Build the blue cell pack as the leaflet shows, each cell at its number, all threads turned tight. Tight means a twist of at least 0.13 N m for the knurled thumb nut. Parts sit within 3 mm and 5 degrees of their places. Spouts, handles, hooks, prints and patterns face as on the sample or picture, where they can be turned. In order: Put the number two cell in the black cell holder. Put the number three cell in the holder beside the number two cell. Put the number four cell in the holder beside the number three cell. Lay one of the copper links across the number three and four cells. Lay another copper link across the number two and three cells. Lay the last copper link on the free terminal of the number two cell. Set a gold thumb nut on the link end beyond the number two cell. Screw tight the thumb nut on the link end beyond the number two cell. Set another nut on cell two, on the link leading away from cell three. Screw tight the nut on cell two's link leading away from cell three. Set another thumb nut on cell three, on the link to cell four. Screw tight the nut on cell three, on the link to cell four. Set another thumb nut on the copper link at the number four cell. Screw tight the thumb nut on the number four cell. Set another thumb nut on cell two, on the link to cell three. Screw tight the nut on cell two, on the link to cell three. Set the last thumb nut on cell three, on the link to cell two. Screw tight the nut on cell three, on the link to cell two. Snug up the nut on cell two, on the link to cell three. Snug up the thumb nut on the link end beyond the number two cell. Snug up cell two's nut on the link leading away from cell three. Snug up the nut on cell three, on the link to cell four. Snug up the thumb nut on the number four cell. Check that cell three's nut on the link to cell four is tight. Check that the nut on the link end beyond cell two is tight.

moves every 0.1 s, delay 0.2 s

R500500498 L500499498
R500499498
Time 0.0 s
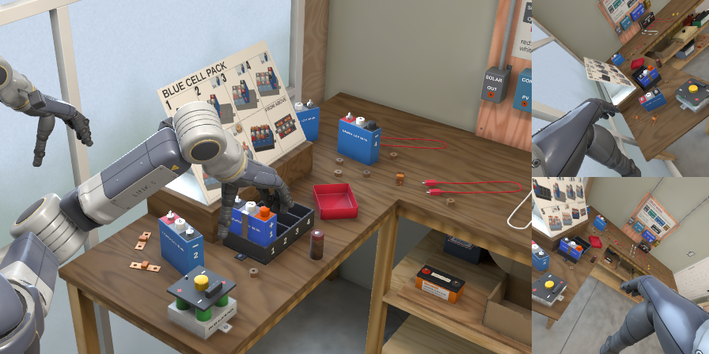C531 R498673500500600500567500574096t515488623i521606624m504606625r487607622l472604602e422667478 L404682568500600500433500426096t515512623i521394624m504394625r487393622l472396602e350697538

R501496500501501499500
R504492502502502498500e505503500
R505488504503503497500e510508499
R506484507505504495500e513511498
R506481510506505494500e515513497
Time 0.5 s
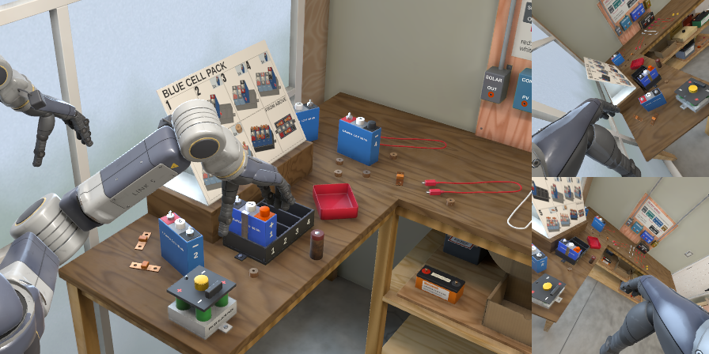C531 R499672500502600501568498573096t515488623i521606624m504606625r487607622l472604602e422667478 L404682568500600500433500426096t515512623i521394624m504394625r487393622l472396602e350697538

R505480512506505494500e519515496
R503479515506504494500e521516495
R500481519507504494500e521516494
R497485522507503495500e522518492
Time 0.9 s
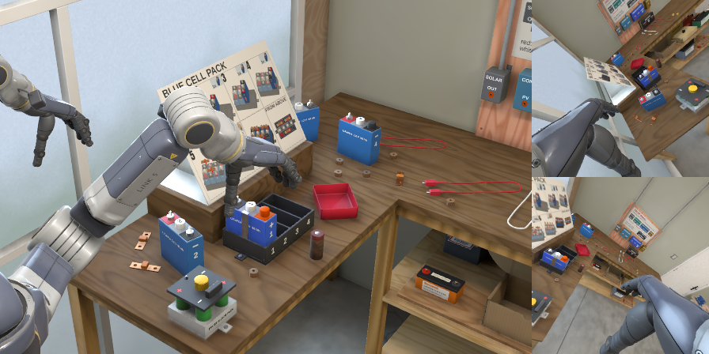C531 R502664505510599508572487568096t515488623i521606624m504606625r487607622l472604602e429673477 L404682568500600500433500426096t515512623i521394624m504394625r487393622l472396602e350697538

R493491525505502495500e524520490
R489499526504502497500e525520488
R486509527503501499500e525520486
R484518526e524520484
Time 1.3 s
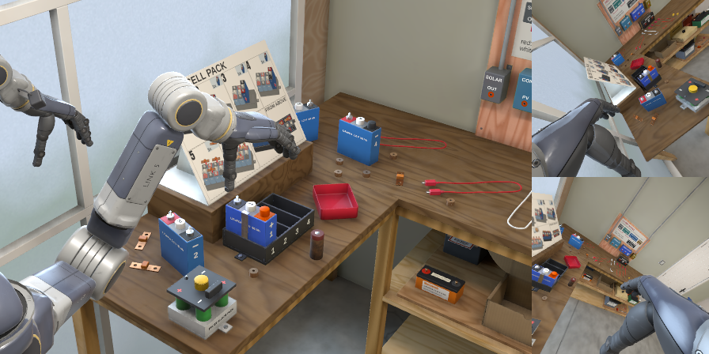C531 R501658516519597516574475563096t515488623i521606624m504606625r487607622l472604602e438680474 L404682568500600500433500426096t515512623i521394624m504394625r487393622l472396602e350697538

R483527524500500502500e523519483
R483536521499501504500e522518483
R483543517497502506500e520517482
R484547513496502507500e518514483
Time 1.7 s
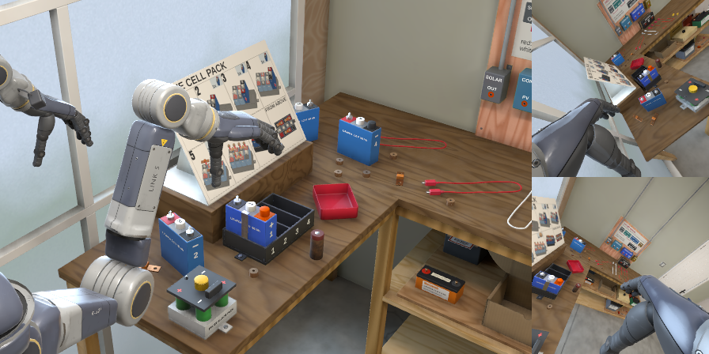C531 R494665528520597517574474562096t515488623i521606624m504606625r487607622l472604602e449689467 L404682568500600500433500426096t515512623i521394624m504394625r487393622l472396602e350697538

R485548508495502507500e516513483
R487548503495503507500e513512484
R488545500495504507500e511510485
R490540497495504506500e509508487
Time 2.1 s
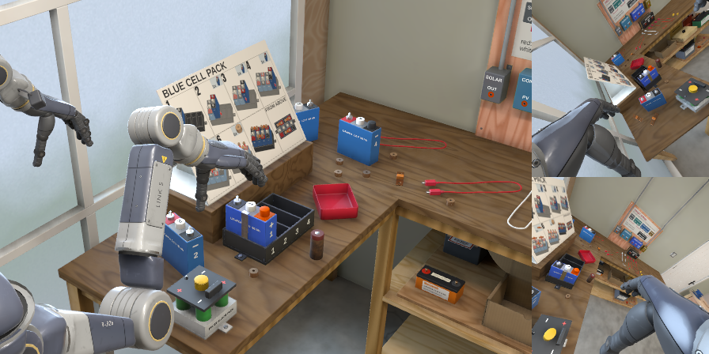C531 R486685534511599510578485561096t515488623i521606624m504606625r487607622l472604602e456696460 L404682568500600500433500426096t515512623i521394624m504394625r487393622l472396602e350697538

R492534496496503505500e508506490
R494527495497502504500e506505492
R496518496498502503500e504503495
R497509497
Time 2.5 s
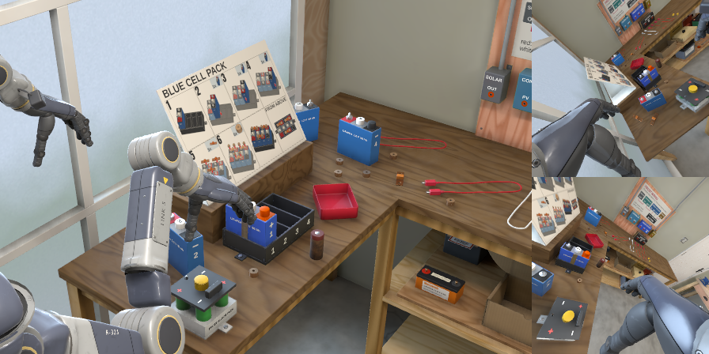C531 R482704534503600502582496557096t515488623i521606624m504606625r487607622l472604602e460700454 L404682568500600500433500426096t515512623i521394624m504394625r487393622l472396602e350697538

hold
hold
hold
hold
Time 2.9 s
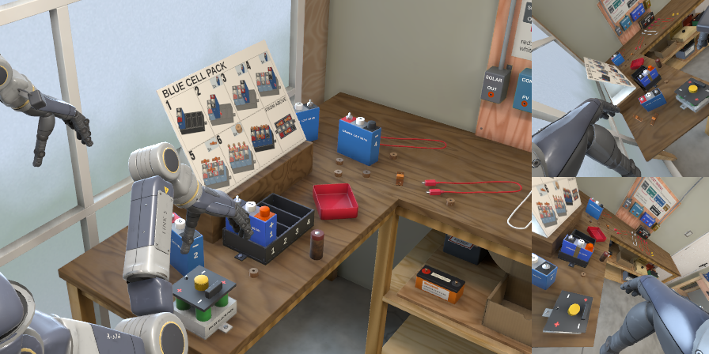C531 R480709533500600500583500555096t515488623i521606624m504606625r487607622l472604602e461701452 L404682568500600500433500426096t515512623i521394624m504394625r487393622l472396602e350697538

R501498498
R501498497
hold
hold
hold
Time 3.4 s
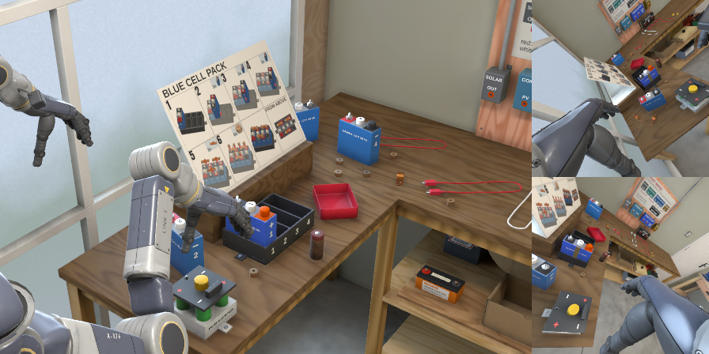C531 R481708533500600500583500555096t515488623i521606624m504606625r487607622l472604602e461701452 L404682568500600500433500426096t515512623i521394624m504394625r487393622l472396602e350697538

B501498502
B502493507
B505486514
B508479521
B510472528
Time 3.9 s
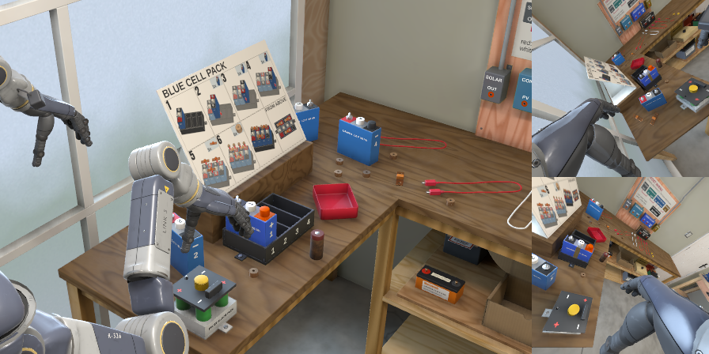C531 R480708533500600500583500556096t515488623i521606624m504606625r487607622l472604602e462701452 L403682568500600500433500425096t515512623i521394624m504394625r487393622l472396602e350697538

R502500498 B512466534
B514461539
B517456545
B519451550
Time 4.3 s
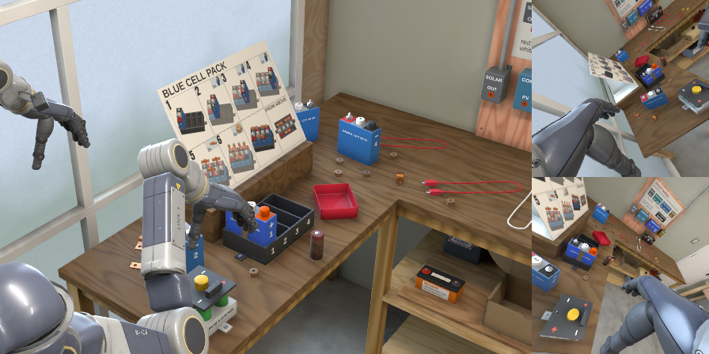C531 R483709537500600500578500562096t515488623i521606624m504606625r487607622l472604602e471701455 L403682566500600500440500420096t515512623i521394624m504394625r487393622l472396602e352697531

B521447554
B522443558
B524440562
B525437565
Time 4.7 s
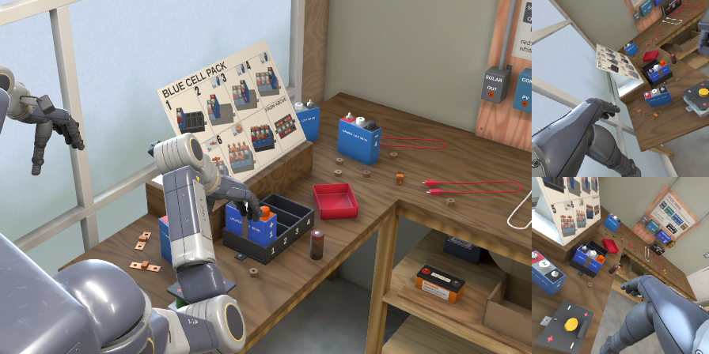C531 R486708545500600500568500573096t515488623i521606624m504606625r487607622l472604602e486701462 L403682562500600500452500412096t515512623i521394624m504394625r487393622l472396602e358697520

B526435566
B526434567
B527434568
B527434569
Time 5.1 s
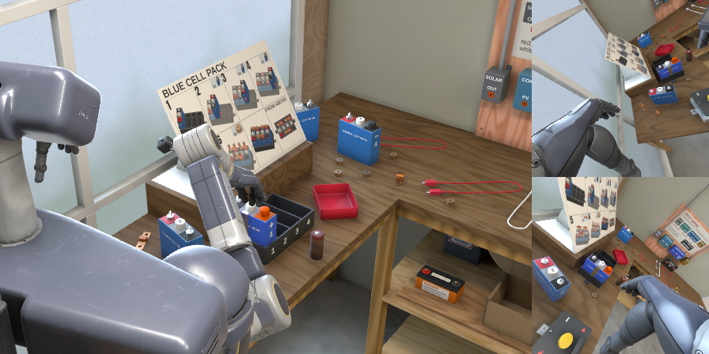C531 R488708556500600500553500585096t515488623i521606624m504606625r487607622l472604602e505701475 L404682556500600500470500404096t515512623i521394624m504394625r487393622l472396602e367697506

B527434569
B526435567
B526436565
B524439562
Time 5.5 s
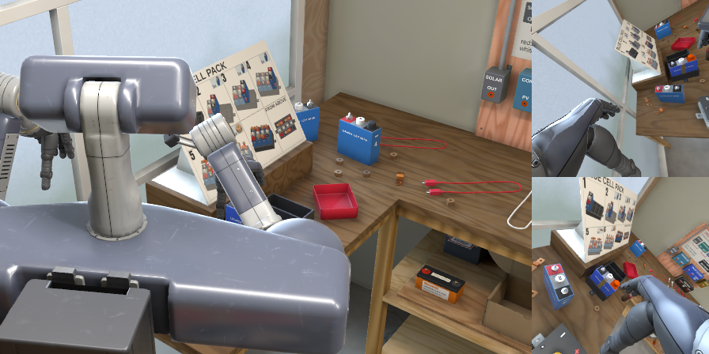C531 R488709568500600500534500594096t515488623i521606624m504606625r487607622l472604602e521701492 L405682550500600500491500400096t515512623i521394624m504394625r487393622l472396602e380697494

B523443559
B521447555
B519450551
B517455546
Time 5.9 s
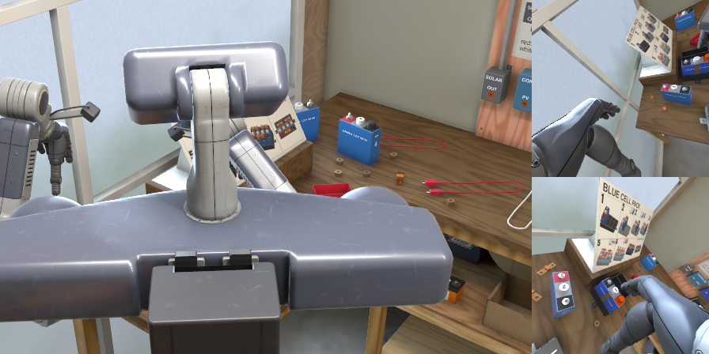C531 R486709579500600500515500599096t515488623i521606624m504606625r487607622l472604602e532701511 L408681546500600500510500400096t515512623i521394624m504394625r487393622l472396602e394697486

B515460540
B512466534
B510472529
B508478523
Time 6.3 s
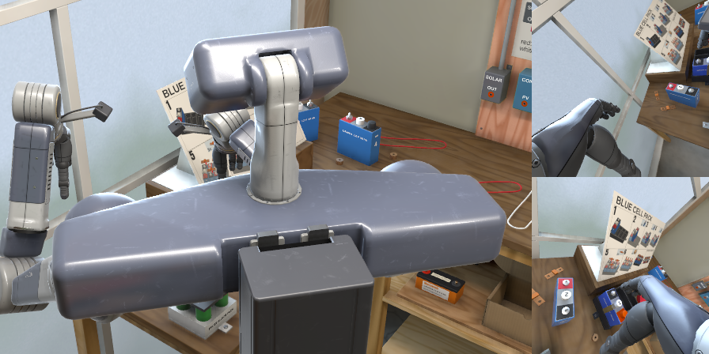C531 R483709586500600500501500600096t515488623i521606624m504606625r487607622l472604602e539701526 L411681543500600500524500403096t515512623i521394624m504394625r487393622l472396602e405697481

B506484516
B503491508
hold
hold
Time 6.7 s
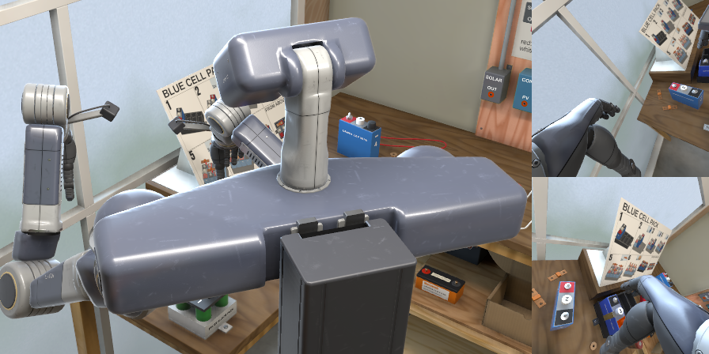C531 R481709590500600500494500600096t515488623i521606624m504606625r487607622l472604602e541701533 L412682542500600500531500405096t515512623i521394624m504394625r487393622l472396602e411697480

hold
hold
hold
hold
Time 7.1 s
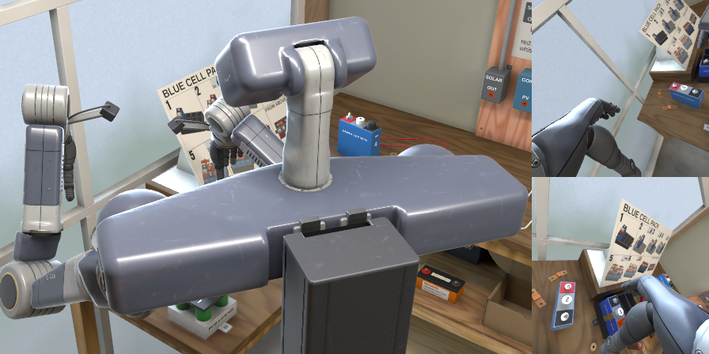C531 R481708590500600500494500600096t515488623i521606624m504606625r487607622l472604602e541701534 L412682541500600500531500405096t515512623i521394624m504394625r487393622l472396602e411697480

hold
L501499499
hold
hold
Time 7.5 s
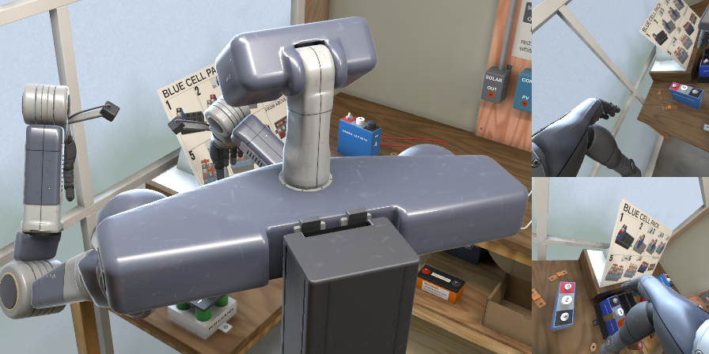C531 R481709590500600500494500600096t515488623i521606624m504606625r487607622l472604602e541701534 L412682542500600500531500405096t515512623i521394624m504394625r487393622l472396602e411697480

hold
Ri501500500r500495501
Rm501500500r500472499l501485506
Ri502500500m502500500r501440477l505454502
Rr502440452l507436478
Rr504464447l506451454
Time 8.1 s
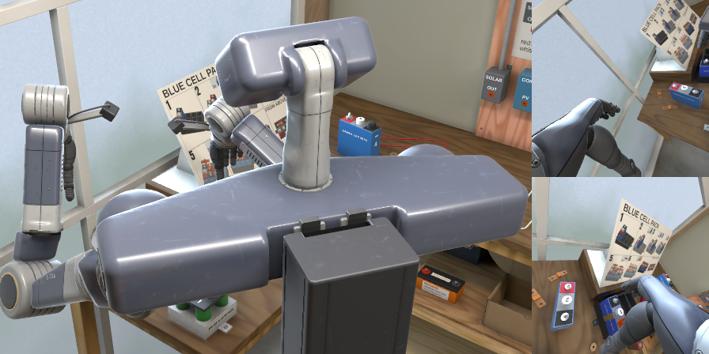C531 R481709590500600500494500600096t515488623i522605624m504606625r487599623l472602604e541701534 L412682542500600500531500405096t515512623i521394624m504394625r487393622l472396602e411697480

Rl504479458
Rr500500487l501499476
Rl500501492
R499501499t500506501i501490501m500493500r500500499
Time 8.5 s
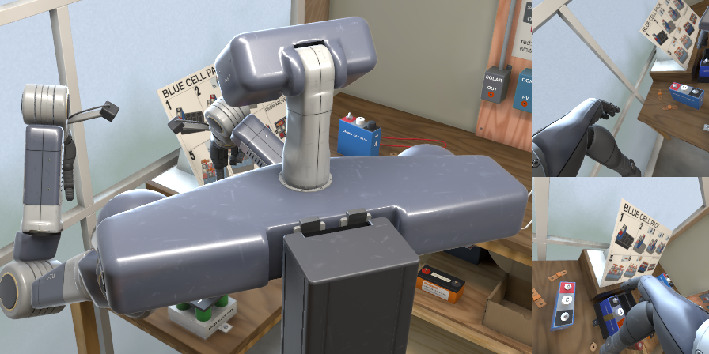C531 R481709590500600500494500600096t515488623i523606624m506606625r490540573l478537574e541701534 L412682542500600500531500405096t515512623i521394624m504394625r487393622l472396602e411697480

R493504499500501500500t500512501i501485501m500488500l501500498
R485509500500503500500i500486501m500488500
R474515500500505500500t500513500i500489500m500488500
R466521500500506500500t500513500i500488500m500488500
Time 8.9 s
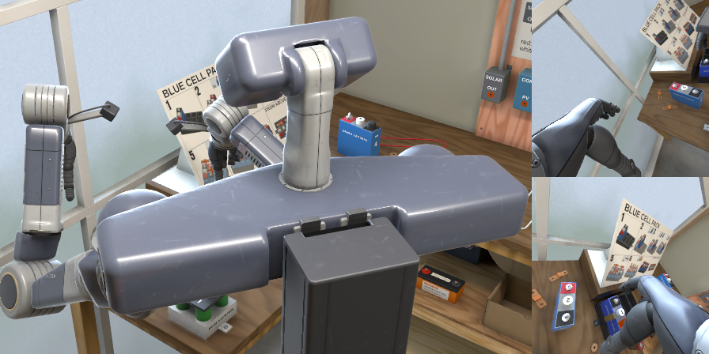C531 R480710590500600500494500600090t515493624i524596626m506600625r490540566l478539560e540701534 L412682542500600500531500405096t515512623i521394624m504394625r487393622l472396602e411697480

R463525499500507500500t500514500i500489500m500488500
R466526499500507501500t500513500i500489500m501488500
R474525500501506501500t500511500i500490500m501488500
R484522500501504500500t500509500i500495500m500490500
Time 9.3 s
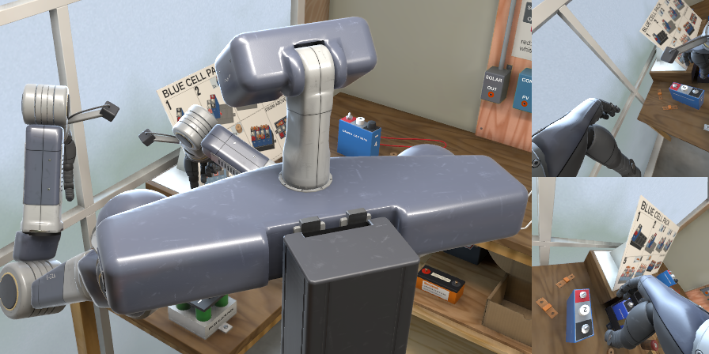C531 R466718591501600499503501600059t515509624i524581626m506585625r490540566l479539559e531697531 L412682542500600500531500405096t515512623i521394624m504394625r487393622l472396602e411697480

R493516499500503500500t500502500i500496500m500495500
R499510499500502501500t500502500m500497500
R501504499i500497500
Rt501511498i499493498m500494498r500500498l500501499
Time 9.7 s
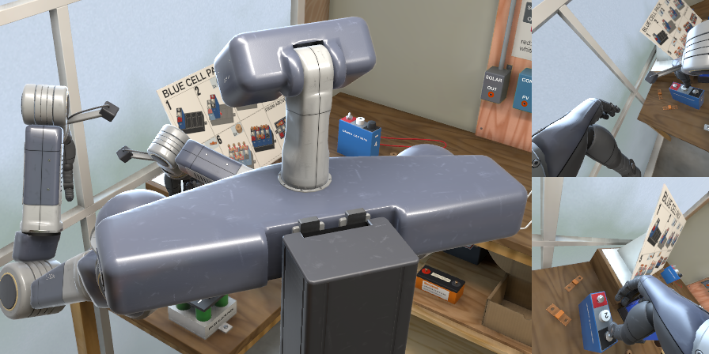C531 R457727591501600500509500600038t515520624i524573626m506573625r490540566l479539559e523694528 L412682542500600500531500405096t515512623i521394624m504394625r487393622l472396602e411697480

Rt500501500i500499500m500499500r500500499l500501500
Rt500500501i500502500
Rt499496501r500500501l500500501
Ri500502500
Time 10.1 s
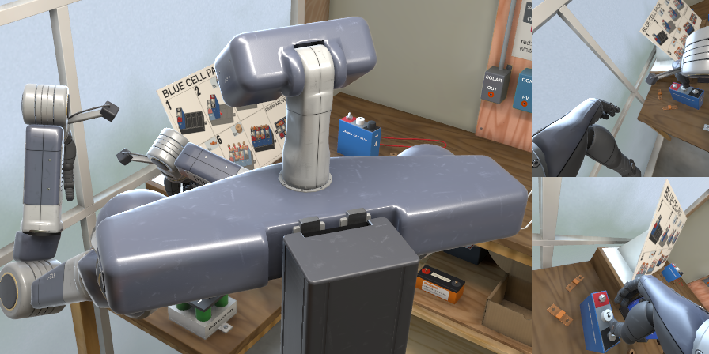C531 R457729591500600500511500599027t516526623i523567625m506569624r490540565l479539559e523694528 L412682542500600500531500405096t515512623i521394624m504394625r487393622l472396602e411697480

Rm500501500
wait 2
R502505499
R502511499
R502516499
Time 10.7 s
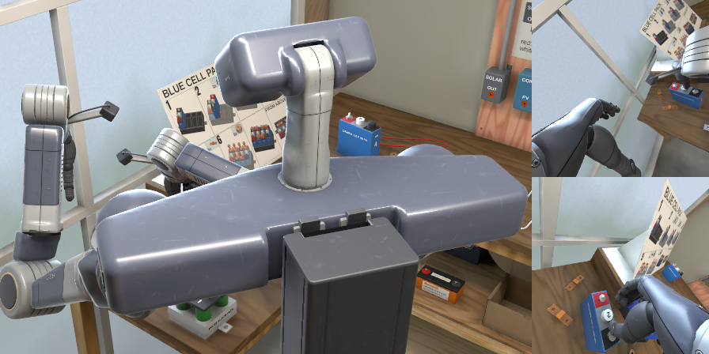C531 R457729591500600500511500599035t515522624i524571625m507571625r490540566l479539560e523695528 L412682542500600500531500405096t515512623i521394624m504394625r487393622l472396602e411697480

R501518500
R501516499
R502512499
R502508499
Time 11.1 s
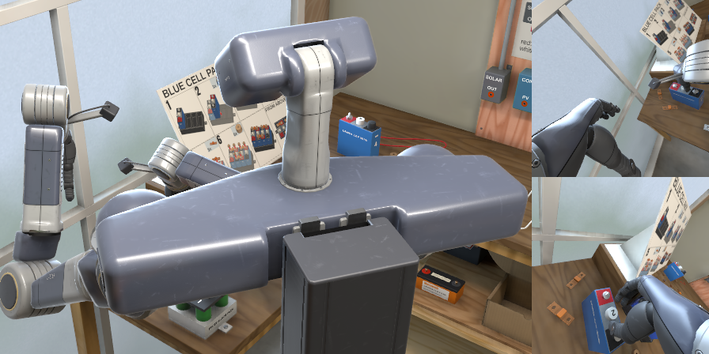C531 R457736591500600500511500599035t515522624i523571625m507572625r490540566l479539560e524696527 L412682542500600500531500405096t515512623i521394624m504394625r487393622l472396602e411697480

R502505499
R501502499
hold
hold
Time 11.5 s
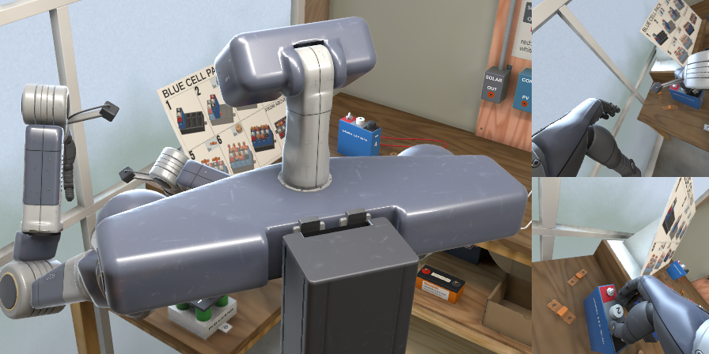C531 R457740591500600500511500599035t515522624i523571625m507572625r490540566l479539560e524698526 L412682542500600500531500405096t515512623i521394624m504394625r487393622l472396602e411697480

Rt501500500
hold
Rt501505500i500495500m500495500
Rt500505500
Rm500495500
Rt500504500i500495500m500495500
